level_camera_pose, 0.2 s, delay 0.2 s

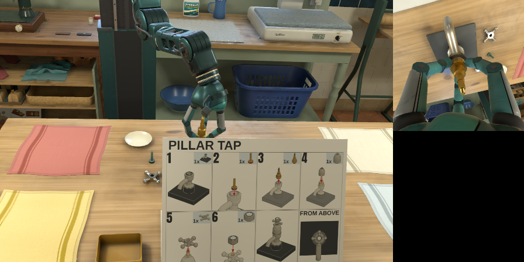R 54 566 840, -10 99 -2, -79 -6 61, 31, tips 0 -24 152, 21 12 152, -20 12 152. Base. Camera 716, 4 55 83, 100 -7 0
R513641460490599498421494561031t500500500i500500500m500500500 B500500500

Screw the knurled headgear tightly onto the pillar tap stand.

R513641460495599491403493477034t500498499i500501500m498501500
